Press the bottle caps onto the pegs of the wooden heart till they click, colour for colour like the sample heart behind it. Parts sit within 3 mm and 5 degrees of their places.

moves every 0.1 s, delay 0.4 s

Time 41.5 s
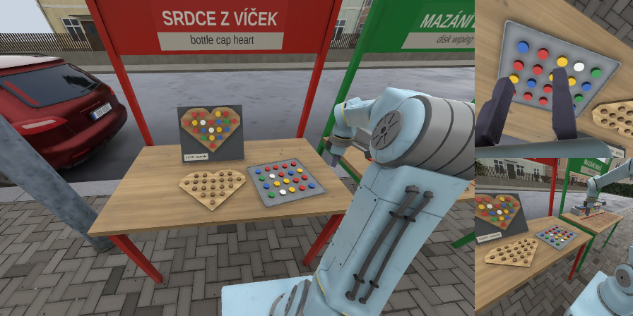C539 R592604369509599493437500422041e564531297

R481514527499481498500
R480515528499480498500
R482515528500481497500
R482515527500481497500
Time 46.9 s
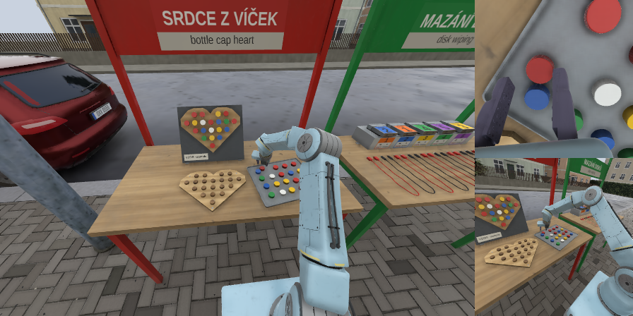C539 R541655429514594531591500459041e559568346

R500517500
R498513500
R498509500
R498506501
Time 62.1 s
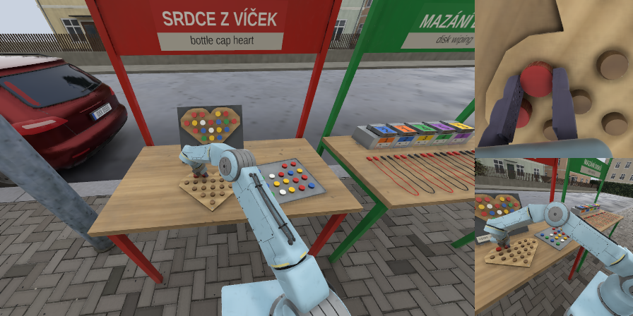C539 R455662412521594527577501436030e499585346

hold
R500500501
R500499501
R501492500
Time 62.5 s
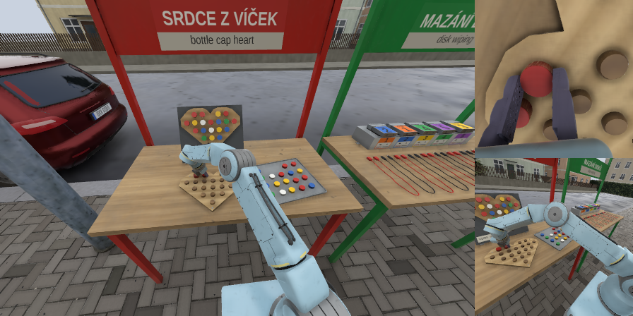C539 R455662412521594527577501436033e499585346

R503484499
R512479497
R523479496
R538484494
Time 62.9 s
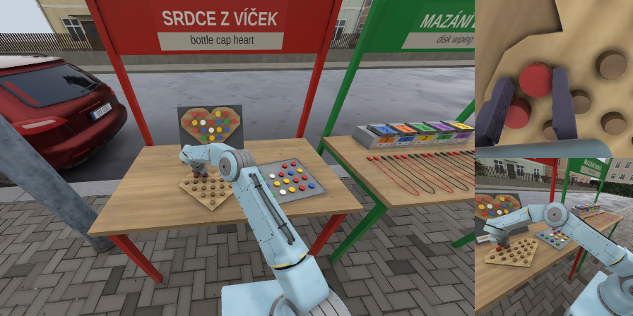C539 R455662412522594526577500436042e499585346

R548490492
R554494492e541470495
R556496491e541473494
R557498491e539476492
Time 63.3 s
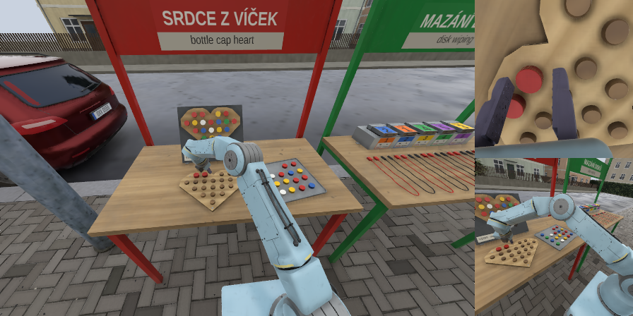C539 R462653411522594526577500436042e504577344

R556499491e537479491
R555499491
R555500491
R555500491
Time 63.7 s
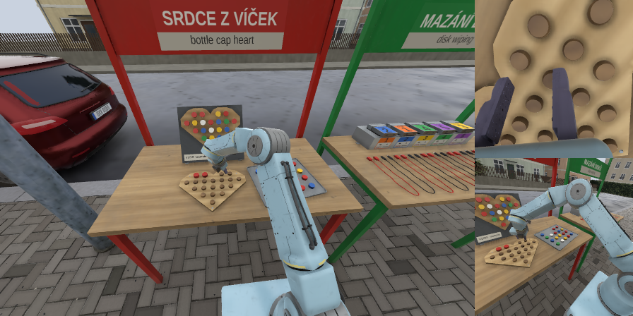C539 R486651407522594527577500436042e521564342

R555500492
R555500492
R555501491
R555502491
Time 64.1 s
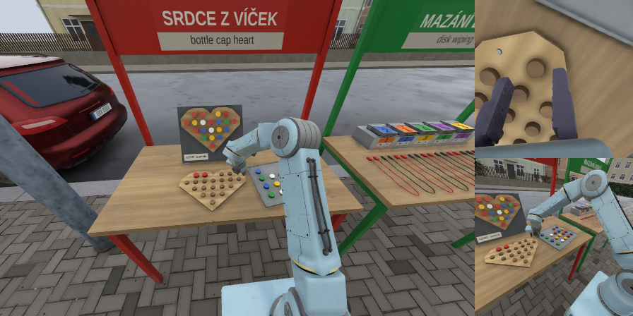C539 R510650404522594527577500437042e536555337

R554502491
R548504492
R540506494499500500500
R528509496e518503499
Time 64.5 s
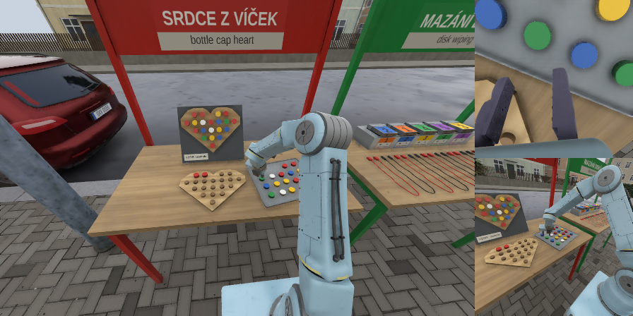C539 R534651400522594527577500437042e549550332

R518511497
R507508499
R501503500
hold
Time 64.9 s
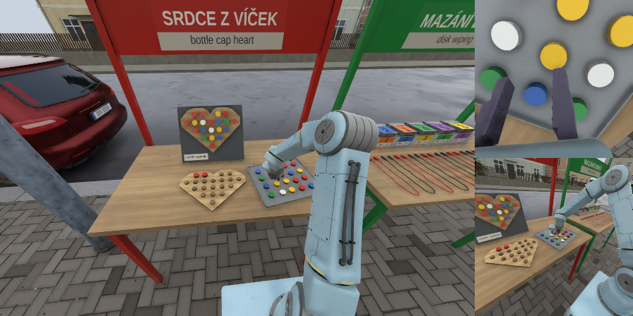C539 R553653397522594526577500437042e559548328

hold
R500508499
R500516498
R500517499
R500513500
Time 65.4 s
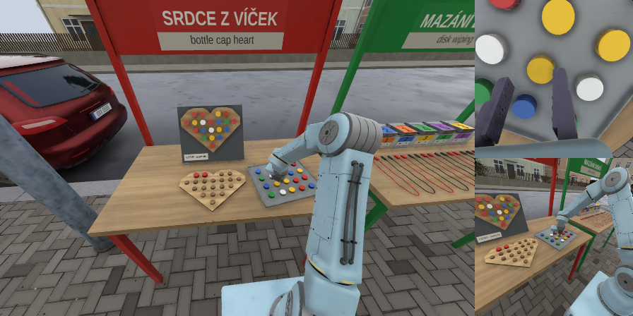C539 R556655397522594526577500437042e562549328

R500509501
R498506501
R498503501
hold
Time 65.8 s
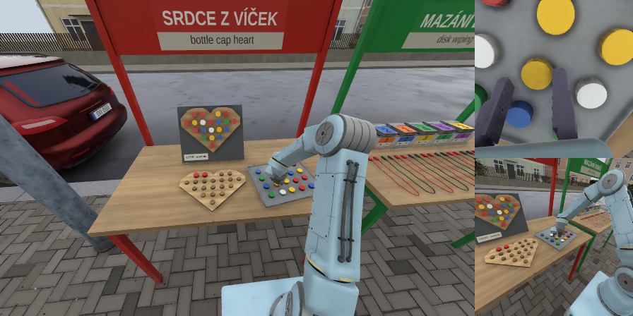C539 R556660396522594526577499437042e562551331

hold
hold
R500500500500500500460
hold
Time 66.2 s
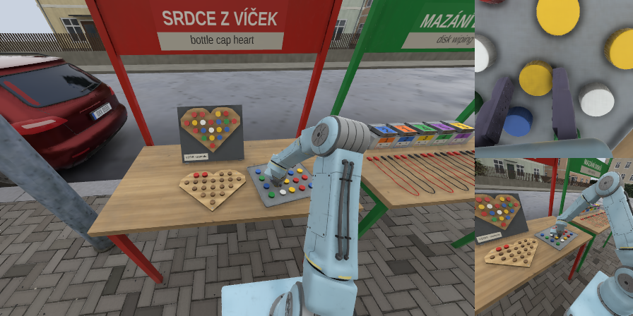C539 R556663397522594526577499437042e561553333

hold
hold
hold
hold
R500498500
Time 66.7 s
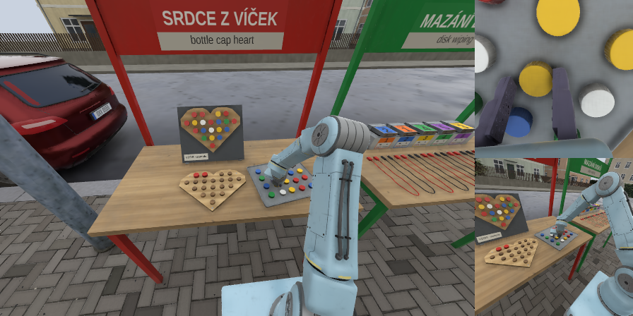C539 R556663397522594526577499437034e561553333

R500491500
R499484501
R492480502
R483480504
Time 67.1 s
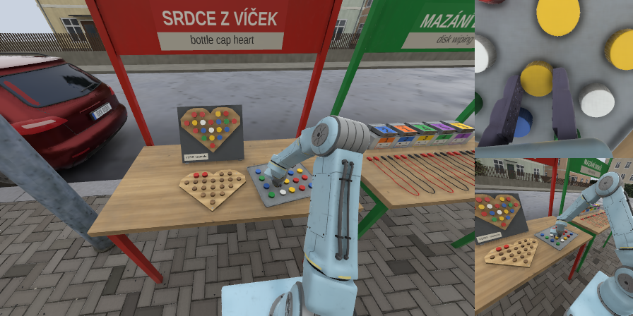C539 R556663397522594526577499437030e561553333

R469482507
R459485510
R454490511
R452494512
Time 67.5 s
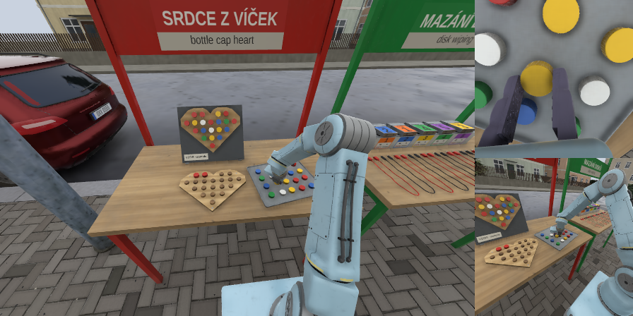C539 R555658397522594526577500437030e561550330

R452497512
R451499512501500500500
R452500512
R452500512
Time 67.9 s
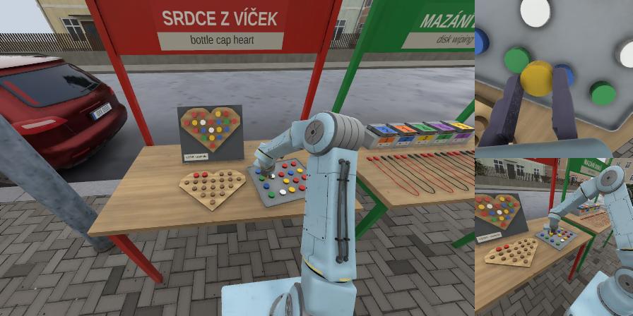C539 R538651401522594526577499437030e553549331

R451500512e475517514
R450500512
R452501512
R453502511
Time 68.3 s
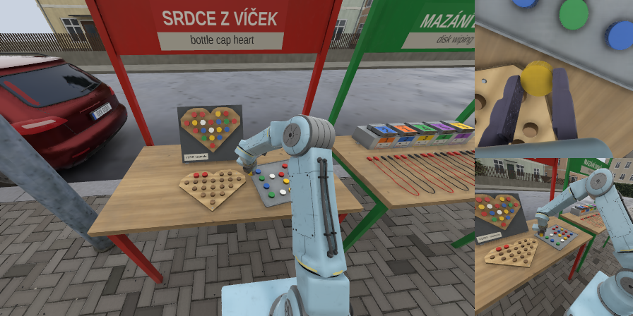C539 R517650406522594526577500436030e541554336

R457503510
R464504509
R475506507
R484508504
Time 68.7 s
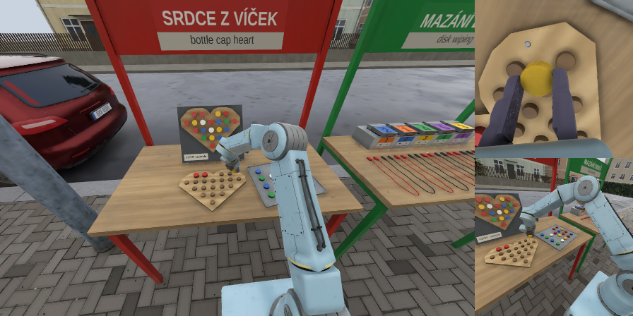C539 R496650411522594526577500436030e529561342

R493505502
hold
R500500500
hold
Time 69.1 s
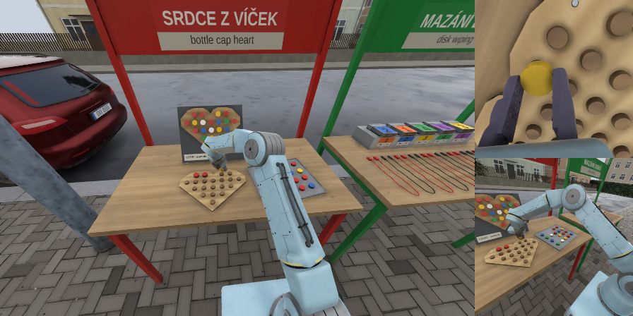C539 R481652414522594526577500436030e518570345

R500501500
R500508500
R500515500
R500516500
R500512500
